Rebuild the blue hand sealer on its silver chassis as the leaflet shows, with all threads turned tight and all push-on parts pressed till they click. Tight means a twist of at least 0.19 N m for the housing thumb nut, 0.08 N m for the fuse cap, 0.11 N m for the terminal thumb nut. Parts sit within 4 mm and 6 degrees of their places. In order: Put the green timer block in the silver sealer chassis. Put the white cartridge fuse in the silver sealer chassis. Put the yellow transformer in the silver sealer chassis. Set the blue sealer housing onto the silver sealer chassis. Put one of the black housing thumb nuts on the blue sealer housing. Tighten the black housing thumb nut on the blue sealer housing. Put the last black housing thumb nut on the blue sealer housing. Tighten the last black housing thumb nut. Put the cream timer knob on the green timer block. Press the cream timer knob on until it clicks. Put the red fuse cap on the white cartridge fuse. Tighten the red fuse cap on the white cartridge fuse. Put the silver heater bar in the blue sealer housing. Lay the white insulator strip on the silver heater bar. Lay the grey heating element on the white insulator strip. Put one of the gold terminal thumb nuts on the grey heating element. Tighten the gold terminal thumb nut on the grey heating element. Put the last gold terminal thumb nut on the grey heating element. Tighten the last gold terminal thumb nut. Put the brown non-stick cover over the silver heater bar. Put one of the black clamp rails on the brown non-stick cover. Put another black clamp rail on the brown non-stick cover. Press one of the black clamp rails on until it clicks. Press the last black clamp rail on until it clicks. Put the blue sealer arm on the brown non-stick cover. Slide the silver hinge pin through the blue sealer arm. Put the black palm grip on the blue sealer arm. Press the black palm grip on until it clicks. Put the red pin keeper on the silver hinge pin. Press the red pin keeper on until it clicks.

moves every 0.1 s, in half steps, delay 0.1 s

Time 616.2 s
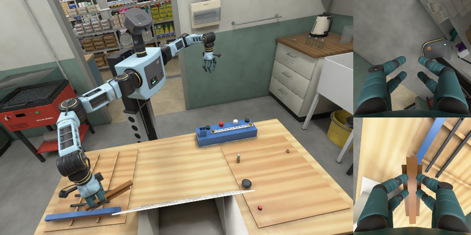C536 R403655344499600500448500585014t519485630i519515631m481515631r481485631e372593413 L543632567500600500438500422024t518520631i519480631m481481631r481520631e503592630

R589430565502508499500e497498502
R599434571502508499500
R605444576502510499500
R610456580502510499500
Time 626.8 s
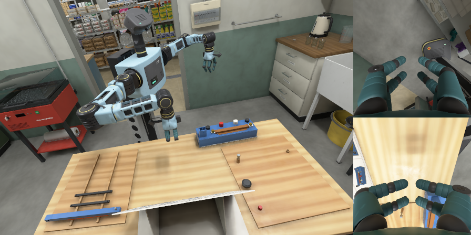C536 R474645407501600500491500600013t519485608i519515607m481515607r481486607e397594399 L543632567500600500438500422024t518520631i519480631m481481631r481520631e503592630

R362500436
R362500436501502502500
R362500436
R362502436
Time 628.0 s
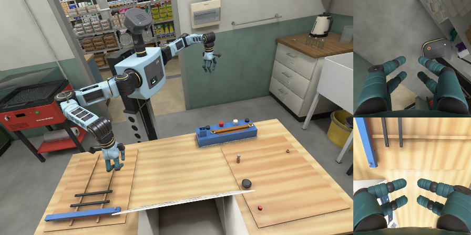C536 R413651378501600501493499600017t519483609i519516609m481516609r481484609e358591431 L543632567500600500438500422024t518520631i519480631m481481631r481520631e503592630

R394556452
R398556454
R399554453e498514501
R401554455e501518494
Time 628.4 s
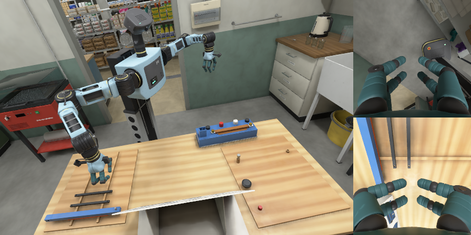C536 R397660370501600501494499600017t519483609i519516609m481516609r481484609e357592433 L543632567500600500438500422024t518520631i519480631m481481631r481520631e503592630

R401554455e506524491
R401554455498502501500
R403554455
R407550457
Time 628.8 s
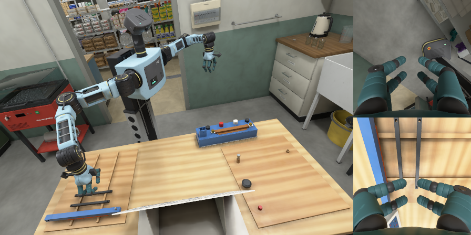C536 R382669363501600501494499600017t519483609i519516609m481516609r481484609e357595432 L543632567500600500438500422024t518520631i519480631m481481631r481520631e503592630

R417544463
R430538467
R446528475
R462520483
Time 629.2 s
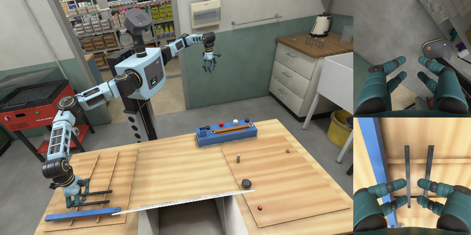C536 R369676356501600501495499600017t519483609i519516609m481516609r481484609e360599428 L543632567500600500438500422024t518520631i519480631m481481631r481520631e503592630

R477510490
hold
hold
R498500501
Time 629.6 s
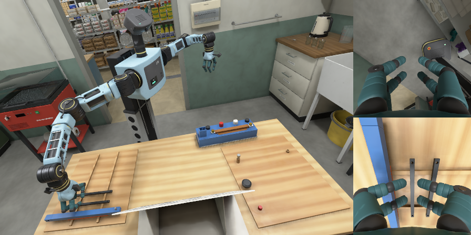C536 R364679354501600500495500600017t519483609i519516609m481516609r481484609e361600426 L543632567500600500438500422024t518520631i519480631m481481631r481520631e503592630

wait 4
R501500504
hold
hold
R501498502
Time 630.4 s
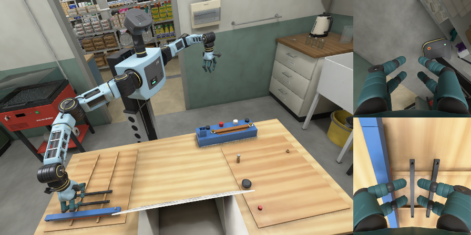C536 R364679354500600500495500600017t519483609i519516609m481516609r481484609e361600427 L543632567500600500438500422024t518520631i519480631m481481631r481520631e503592630

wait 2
R501506504
R500514510
R501524514500502500500e498510507
R501528514e498514507
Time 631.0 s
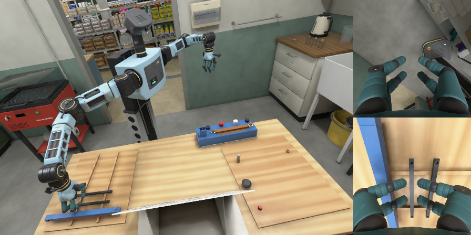C536 R364680355500600500495500600017t519483609i519516609m481516609r481484609e361600427 L543632567500600500438500422024t518520631i519480631m481481631r481520631e503592630

R502526506e503516500
R500520497
R500512487
R501506482
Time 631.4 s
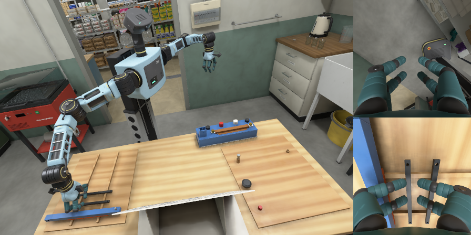C536 R364684356500600500496500600017t519483609i519516609m481516609r481484609e361602427 L543632567500600500438500422024t518520631i519480631m481481631r481520631e503592630

R503502478
R500500477
R502500479
Rr500499501
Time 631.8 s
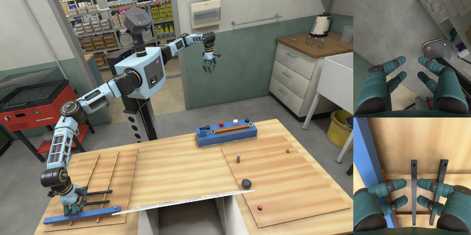C536 R365685353500600500496500600017t519483609i519516609m481516609r481484608e363603424 L543632567500600500438500422024t518520631i519480631m481481631r481520631e503592630

R500502497
R499504508
R499506516
R499506518r500499501
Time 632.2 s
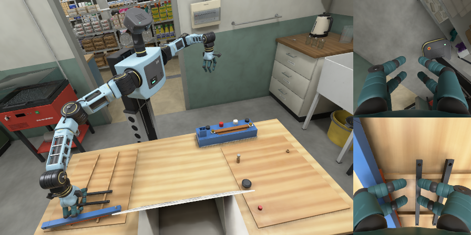C536 R365685351500600500496500600017t519483609i519516609m481516609r481484609e364603423 L543632567500600500438500422024t518520631i519480631m481481631r481520631e503592630

R499504518
R498504514
Rr500500499
hold
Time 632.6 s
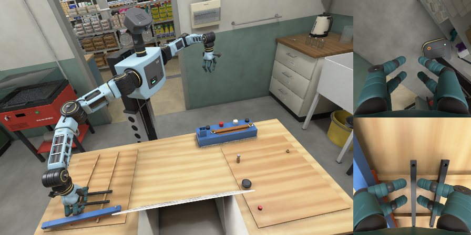C536 R365686354500600500496500600017t519483609i519516609m481516609r481483610e363603425 L543632567500600500438500422024t518520631i519480631m481481631r481520631e503592630

hold
hold
Rt500505500i500495500m500495500r500505500
hold
Rt500505500
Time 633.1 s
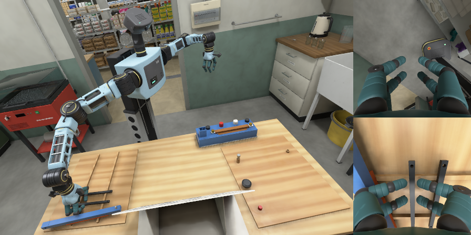C536 R365686354500600500496500600012t519486609i519514609m481514609r481485609e363603425 L543632567500600500438500422024t518520631i519480631m481481631r481520631e503592630

Rt500505500i500495500m500495500r500505500
Rt500505500i500495500m500495500r500505500
Rt500505500r500505500
Rt500501500i500500501m500495500r500505500
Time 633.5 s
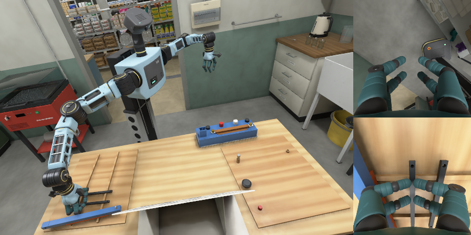C536 R365686354500600500496500600001t519492609i519509609m481509609r481491609e363603425 L543632567500600500438500422024t518520631i519480631m481481631r481520631e503592630

Rm500500501r500503500
Rt500502498i500497498m500497498r500502498
Rt500503497i500495496m500495496r500504496
hold
Rt500503498
Ri500495497
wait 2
R498496501
R500490500
R501478502
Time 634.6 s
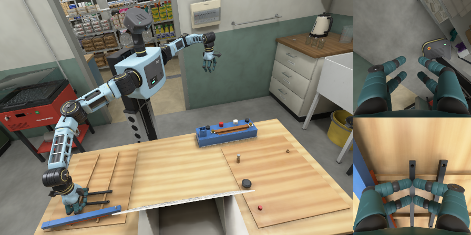C536 R365686354500600500496500600000t519492609i519509609m481508609r481492609e363603425 L543632567500600500438500422024t518520631i519480631m481481631r481520631e503592630

R505464504
R514448509
R528432514e482474523
R545418523e479470531
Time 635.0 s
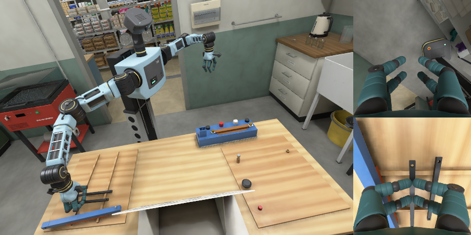C536 R366680354500600500496500600000t519492609i519509609m481508609r481492609e361601426 L543632567500600500438500422024t518520631i519480631m481481631r481520631e503592630

R562408529500498500500e480468530
R576400538e479464531
R588396544e486462528
R598398546e490466520
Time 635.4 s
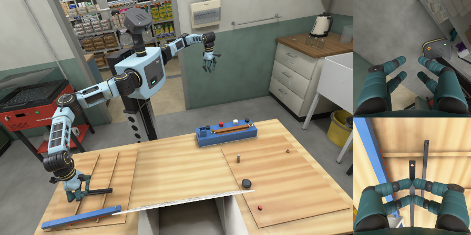C536 R375666359500600499495501600000t519492609i519509609m481508609r481492609e358596431 L543632567500600500438500422024t518520631i519480631m481481631r481520631e503592630

R606406550e494470515
R613422553502498499500e500480503
R618438556e504486495
R626458560e510496483
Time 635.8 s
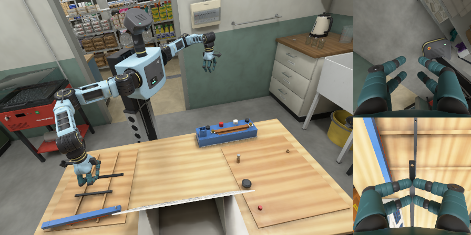C536 R391652366499600499495501600000t519492609i519509609m481508609r481492609e356591434 L543632567500600500438500422024t518520631i519480631m481481631r481520631e503592630

R633474563502498499500
R637486565
R641494567502498499500
R641498567
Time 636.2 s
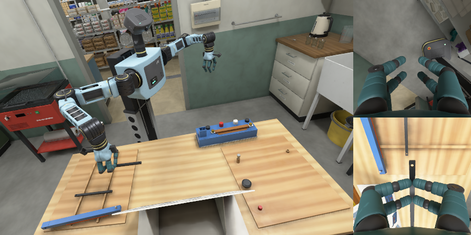C536 R412648376499600499494501600000t519492609i519509609m481508609r481492609e358589431 L543632567500600500438500422024t518520631i519480631m481481631r481520631e503592630

R643500567503498498500e542508433
R642500568e556510425
R642500568502496496500e565516421
R642500568
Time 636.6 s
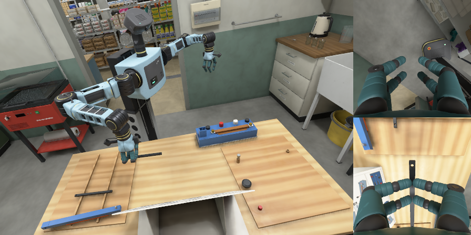C536 R433648386499600499493501600000t519492609i519509609m481508609r481492609e364590422 L543632567500600500438500422024t518520631i519480631m481481631r481520631e503592630

R642498568
R642500568500498497500
R642500568
R642498568500498497500
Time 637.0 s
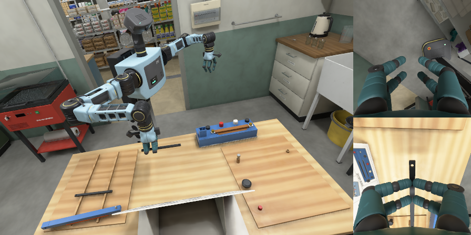C536 R455648396499600499491501600000t519492609i519509609m481508609r481492609e378591409 L543632567500600500438500422024t518520631i519480631m481481631r481520631e503592630

R642498568
R642498568502498499500
R642498568
R642500568500498497500
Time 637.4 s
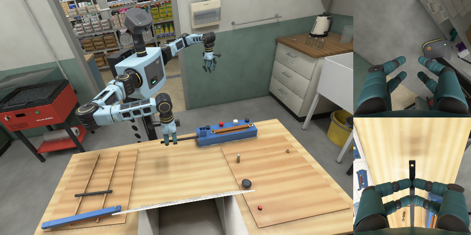C536 R477648406499600500491500600000t519492609i519509609m481508609r481492609e399594398 L543632567500600500438500422024t518520631i519480631m481481631r481520631e503592630

R642500568500498497500
R642500568e652508503
R639500568500498497500
R634506564
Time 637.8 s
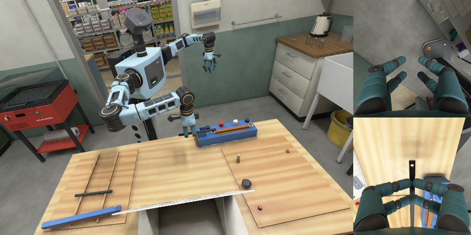C536 R499648416499600500490500599000t519492609i519509609m481508609r481492609e423597395 L543632567500600500438500422024t518520631i519480631m481481631r481520631e503592630

R629514561498498497500
R621528557
R614540554499498496500
R603552550500498497500
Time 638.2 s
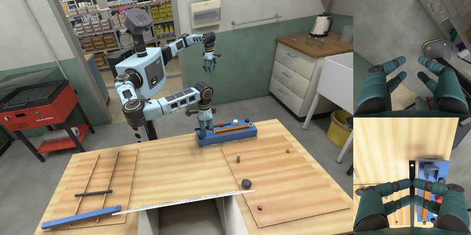C536 R519651426499600500489500599000t519492609i519509609m481508609r481492609e445598401 L543632567500600500438500422024t518520631i519480631m481481631r481520631e503592630

R596562548
R591566544
R586566541498498497500
R575560536
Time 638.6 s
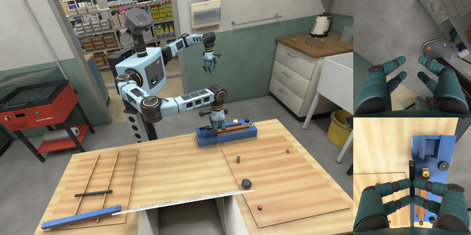C536 R534660433498600500488499599000t519492609i519509609m481508609r481492609e460601410 L543632567500600500438500422024t518520631i519480631m481481631r481520631e502592630

R563552530t500504497i500495496m500496497r500504498
R547540522
R534528515
R519514508
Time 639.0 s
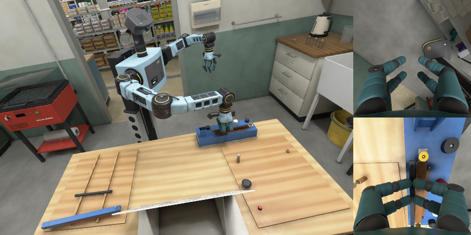C536 R544668438499600500487500599000t519492609i519509609m481508609r481492609e470605419 L543632567500600500438500422024t518520631i519480631m481481631r481520631e502592630

hold
hold
hold
hold
hold
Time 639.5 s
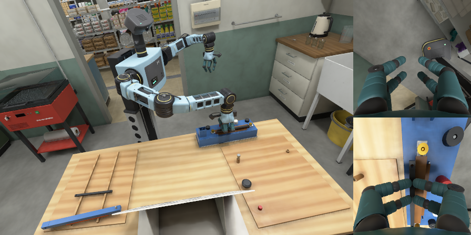C536 R546670439500600499487501599000t519492609i519509609m481508609r481492609e472606422 L543632567500600500438500422024t518520631i519480631m481481631r481520631e502592630

hold
R498498497
R496498495
hold
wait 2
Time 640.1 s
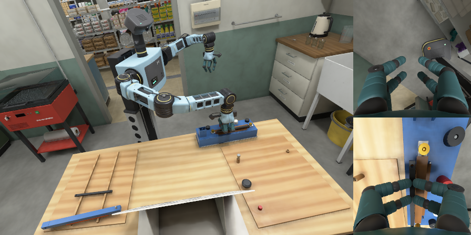C536 R546670438500600499487501599000t519492609i519509609m481508609r481492609e472606422 L543632567500600500438500422024t518520631i519480631m481481631r481520631e502592630

R496500501502500499500
R496502501
R496506501
R496510501502500499500
R497514500
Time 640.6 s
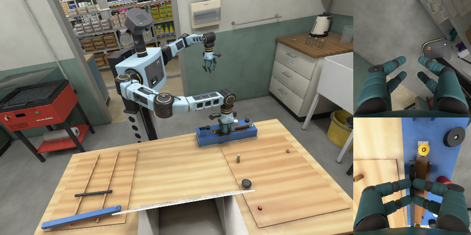C536 R546670438500600500487500599000t519492609i519509609m481508609r481492609e471606422 L543632567500600500438500422024t518520631i519480631m481481631r481520631e502592630

R497516500
R497514500500500497500
hold
R497504500
